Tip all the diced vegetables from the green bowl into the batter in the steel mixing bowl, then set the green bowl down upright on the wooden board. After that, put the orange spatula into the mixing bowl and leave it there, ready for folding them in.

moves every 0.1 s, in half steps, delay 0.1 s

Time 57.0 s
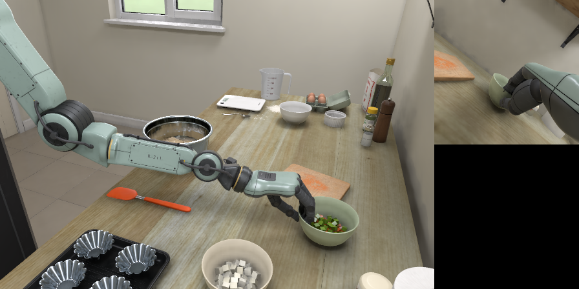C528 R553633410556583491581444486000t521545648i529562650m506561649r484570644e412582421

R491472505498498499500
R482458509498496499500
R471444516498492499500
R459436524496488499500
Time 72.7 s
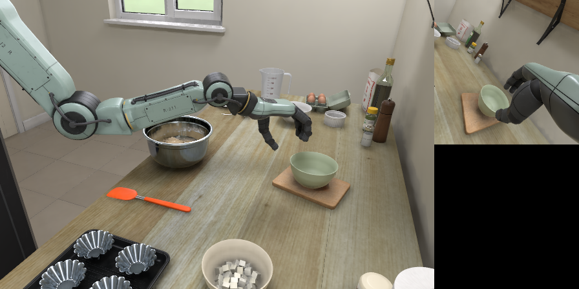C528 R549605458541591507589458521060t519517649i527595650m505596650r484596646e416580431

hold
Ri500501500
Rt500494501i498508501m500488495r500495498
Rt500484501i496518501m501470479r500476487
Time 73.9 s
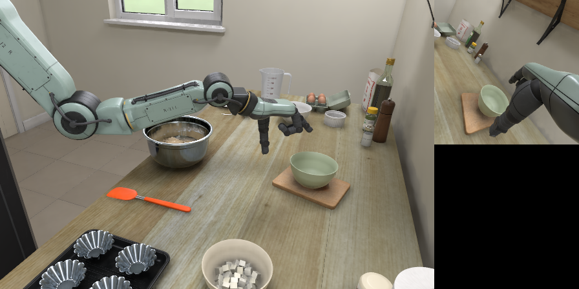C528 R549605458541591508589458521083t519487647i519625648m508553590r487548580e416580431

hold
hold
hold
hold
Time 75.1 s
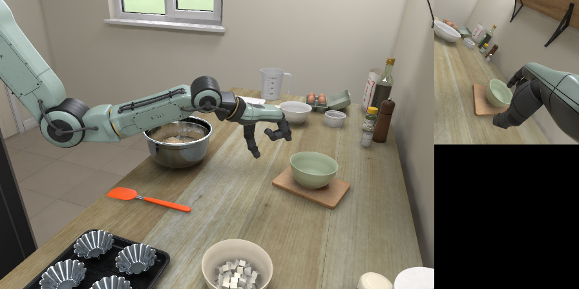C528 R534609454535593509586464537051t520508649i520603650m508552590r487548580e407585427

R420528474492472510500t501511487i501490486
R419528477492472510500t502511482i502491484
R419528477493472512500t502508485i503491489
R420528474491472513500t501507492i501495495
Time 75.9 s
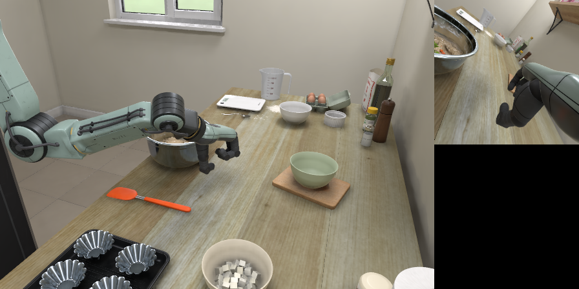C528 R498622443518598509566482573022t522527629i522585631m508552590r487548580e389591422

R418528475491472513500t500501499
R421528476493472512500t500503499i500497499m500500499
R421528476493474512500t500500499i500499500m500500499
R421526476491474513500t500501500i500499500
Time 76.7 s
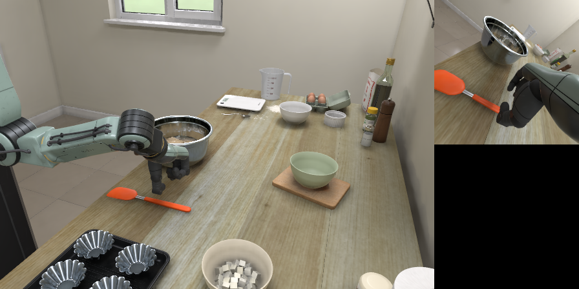C528 R465632434502600501535498594020t522529629i523583630m508552590r487548580e376594422

R478508494497492505500
hold
hold
hold
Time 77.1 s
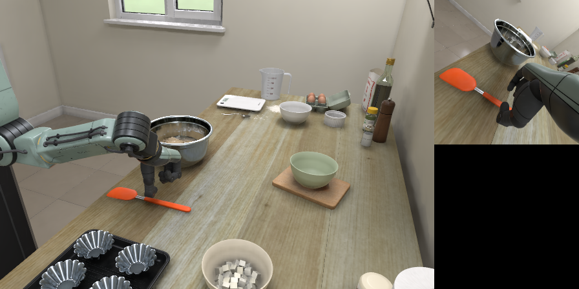C528 R462633433501600500532500595020t522529629i523583630m508552590r487548580e375594422

R502510499
R502524501
R505538503t500502499i500498499m500500499
R507546502t500501500i500499500
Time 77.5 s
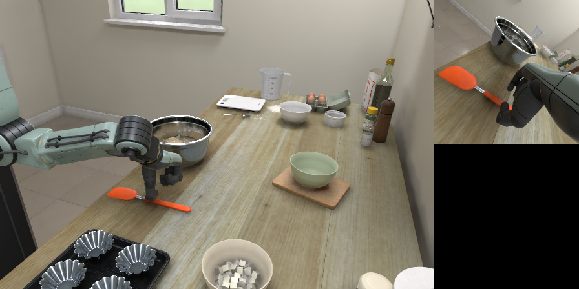C528 R462638433500600500532500595019t522529628i523583630m508552590r487548580e375594422

R506546500t500502500i500498500
R502540499t500500501i500500501
R500528500
R500520500
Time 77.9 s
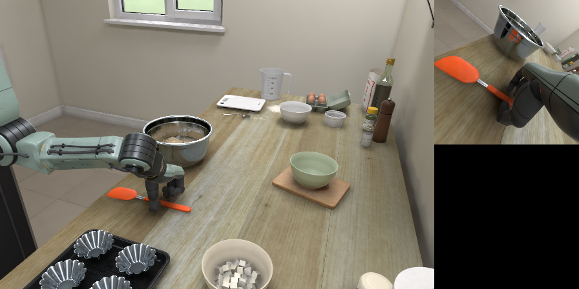C528 R463647433500600500532500595018t522530629i523582631m508552589r487548580e375594422

R500510500500498500500
hold
Rt500503500i500497501
Rt500505500i500496501
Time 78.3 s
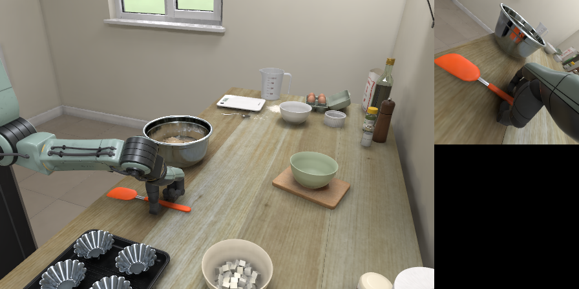C528 R463648433500600500531500595017t522530629i523582630m508552589r487548580e375594422

hold
R498506499i500496501
Rt500502500i500496501
Ri500496501
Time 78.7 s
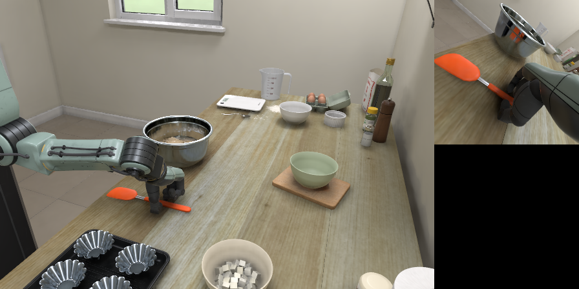C528 R463648433500600500531500595010t522535629i524577630m508552589r487548580e375594422

Rt500502500i500496501
Rt500503500i500496501
Rt500503500i500496501m500500501
Rt500498500i500496501
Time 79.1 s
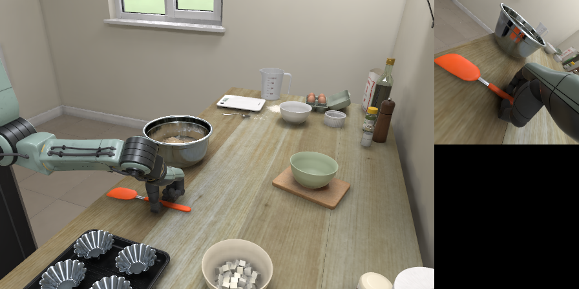C528 R463648433500600500531500595005t522538629i524572630m508552589r487548580e375594422

Ri500496501
Rt500498500i500501501
Rt501508497i501495497m500500498r500501499
Rt501516494i502489494m500499496r500500497
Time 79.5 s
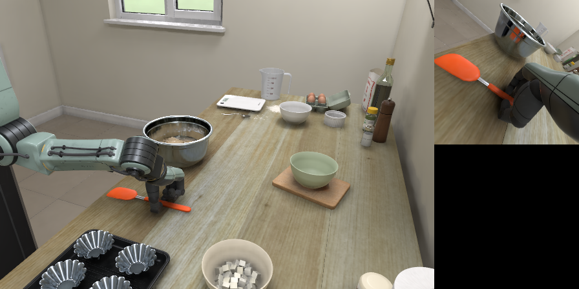C528 R463648433500600500531500595005t522537628i524570629m508552590r487548579e375594422

Rt502520491i503483491r500500496
Rt502517492m500500496
Rt502517492i503482490m500500496r500500496
Rm500500496
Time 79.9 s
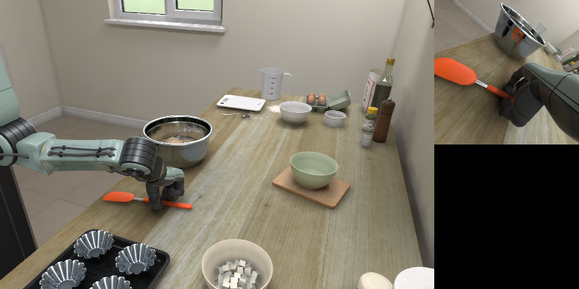C528 R463648433500600500531500595000t522542627i527568629m508552584r487548575e375594422

Rm500500496r500500497
Rm500500496r500501497
hold
R502502499m500500497r500501497
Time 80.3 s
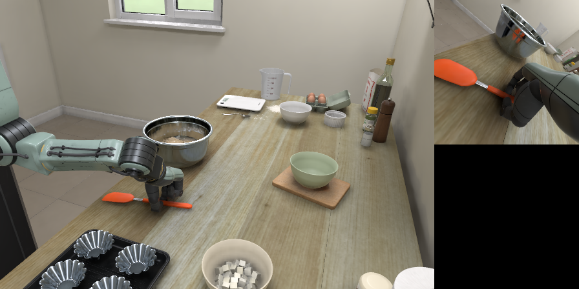C528 R463648433500600500531500595000t521542627i526568629m508552579r487549571e375594422

R502498499
R502490499t504516492m500501498r500501498
R502478501499502498500
R501460504497506497500i503482489m500502499r499502499
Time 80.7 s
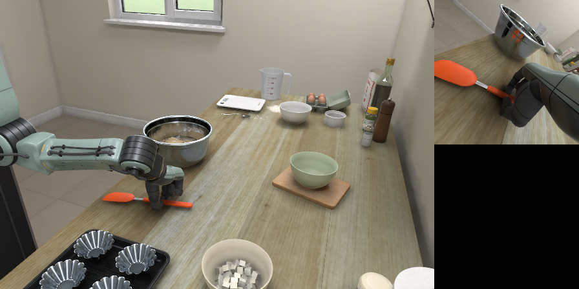C528 R463646433501600500531500595000t521542627i526568630m508553577r487550569e375594422

R500442506497510497500
R500424508496514495500
R501412510493518491500
R501404512493522490500
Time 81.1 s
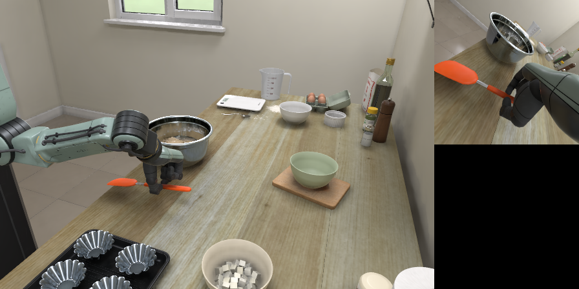C528 R464629435505600496541502591000t522542627i525568630m508554576r486552568e371594423

R502400516493524490500
R504406522491526490500
R506416529491526490500
R511428540492528488500
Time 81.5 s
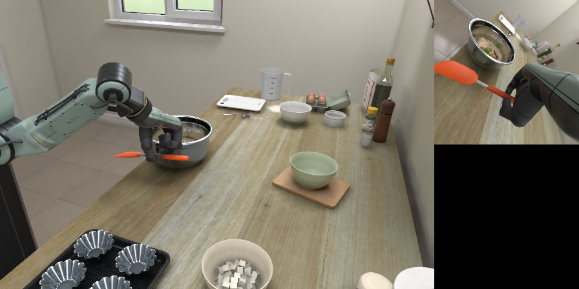C528 R465608439512598487559503581000t522542627i525568630m508554576r486552568e371594424

R514440552490530486500
R517454560490528488500
R520464563492528488500
R520470565492528486500
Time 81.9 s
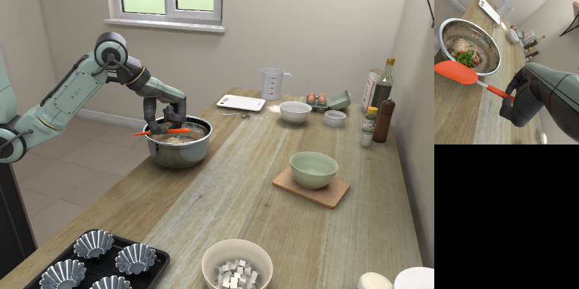C528 R469597451517596477576502565000t522542627i524568630m508554576r486552568e374594427

R518472566490528486500
R519470567490528486500
R521470569490528486500
R521472567490528486500
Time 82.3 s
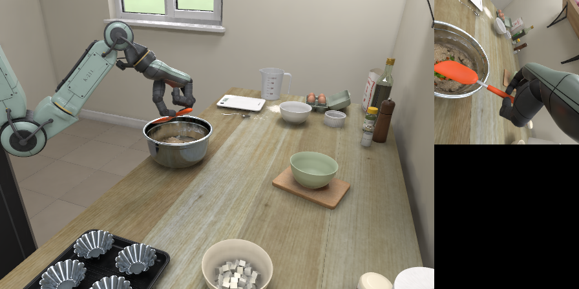C528 R473592464520592466587499549000t522542627i525568630m508554576r486552568e379593432

R516474558492524488500t504516493i504482488m500500499r500500499
R513478546495518491500
R509486531496512495500
R505492517497506497500
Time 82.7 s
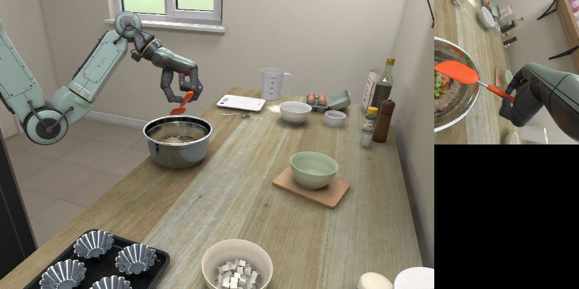C528 R477586476521588457594494533000t523542628i525568630m508554575r486552567e387590444

R504496507499502498500
R501498502
hold
hold
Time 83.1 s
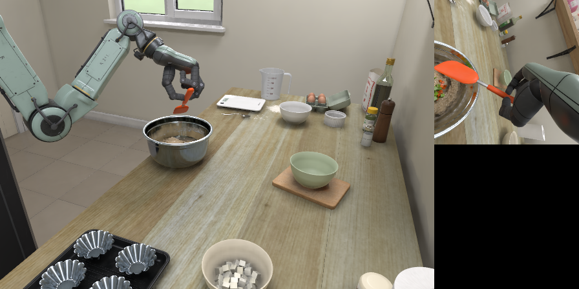C528 R477585477521587456595493532000t523542628i525568630m508554575r486552567e387590445

R500510500
R498524501501500502500
R497546503503498503500
R497562505504496505500
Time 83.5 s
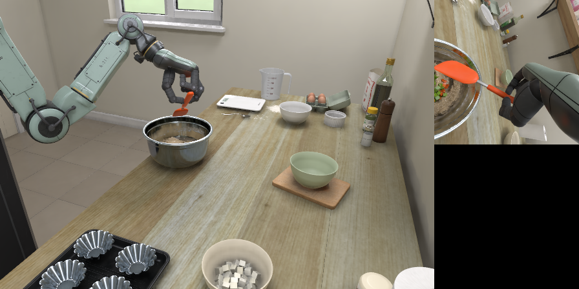C528 R477591477520588457594494532000t523542628i525568630m508554575r486552567e385590443

R495572504504494507500
R493576506504494507500
R493576506504494507500
R495572505504496505500
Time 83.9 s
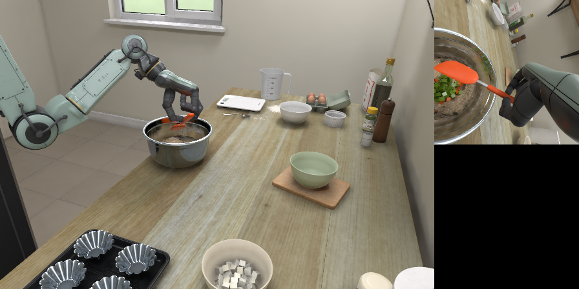C528 R475608479517590460593499536000t523541628i525568630m508554575r486552567e380592438

R497558503503496503500
R497544503
R497530503502498501500
R499522502
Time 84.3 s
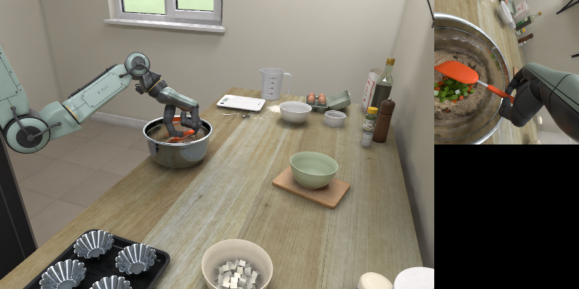C528 R475619480516591461593500538000t523541628i525568630m508554575r486552567e377593435

R499514502
R499508502
hold
hold
